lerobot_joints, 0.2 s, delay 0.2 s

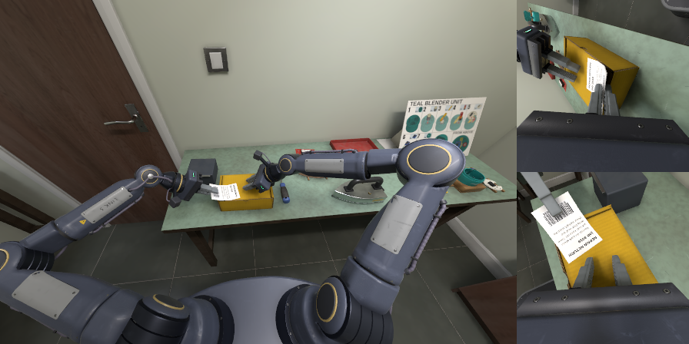R joints 22 40 45 108 -22 22 137, 495 -4 94, 26 66 -71, 93 -37 1, 30. L joints 63 63 87 108 135 -54 -138, 458 128 107, 14 -76 -64, -12 63 -77, 3. Torso joints 432. Base. Camera 52 -7 645, 68 -6 -73, -9 -100 0
{"right_j1.pos": 22.5, "right_j2.pos": 40.5, "right_j3.pos": 44.8, "right_j4.pos": 107.6, "right_j5.pos": -22.4, "right_j6.pos": 22.1, "right_j7.pos": 137.4, "right_grip.pos": 27, "left_j1.pos": 63.2, "left_j2.pos": 62.7, "left_j3.pos": 86.8, "left_j4.pos": 107.7, "left_j5.pos": 135.2, "left_j6.pos": -54.4, "left_j7.pos": -137.7, "left_grip.pos": 3, "t1.pos": 431.8, "forward.pos": 0.0, "left.pos": 0.0, "turn_left.pos": 0.0}

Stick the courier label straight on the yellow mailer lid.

{"right_j1.pos": 22.5, "right_j2.pos": 40.7, "right_j3.pos": 44.8, "right_j4.pos": 107.5, "right_j5.pos": -22.3, "right_j6.pos": 22.3, "right_j7.pos": 137.4, "right_grip.pos": 27, "left_j1.pos": 62.8, "left_j2.pos": 61.8, "left_j3.pos": 86.5, "left_j4.pos": 107.6, "left_j5.pos": 136.3, "left_j6.pos": -54.0, "left_j7.pos": -138.0, "left_grip.pos": 0, "t1.pos": 431.7, "forward.pos": 0.0, "left.pos": 0.0, "turn_left.pos": 0.0}
